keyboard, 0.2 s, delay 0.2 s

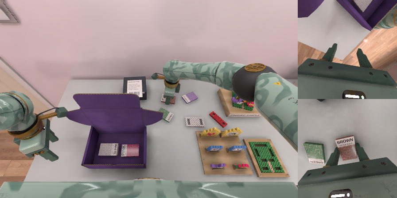R 105 600 424, 1 100 0, 21 0 98, 49. L -324 474 127, 0 99 -15, 42 -13 -90, 62. Base. Head 0 55. Camera 612, 0 82 57, 100 0 0

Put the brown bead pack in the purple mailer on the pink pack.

R> d1 r34 s1 x5
